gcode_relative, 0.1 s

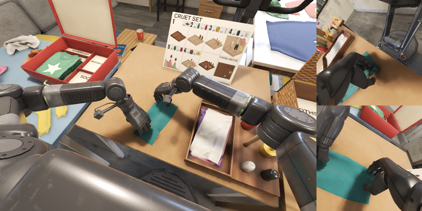R 454 147 41, -6 -4 -100, 32 95 -6, 40, tips 14 19 124, 21 74 126, 4 75 126, -13 75 122, -28 77 109. L 291 217 27, 8 14 -99, 33 93 15, 34, tips 14 -22 125, 21 -72 126, 4 -71 125, -13 -72 122, -28 -74 109. Base. Head 20 54. Camera 80 27 608, 51 20 -84, 34 -94 -1

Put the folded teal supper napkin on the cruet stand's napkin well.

T1 G91 G1 X6.6 Y8.1 Z-0.2 A0.7 B-0.5 C1.4 S40.3
T2 G91 G1 X0.5 Y0.0 Z-1.0 A-1.3 B0.6 C1.5 S34.1
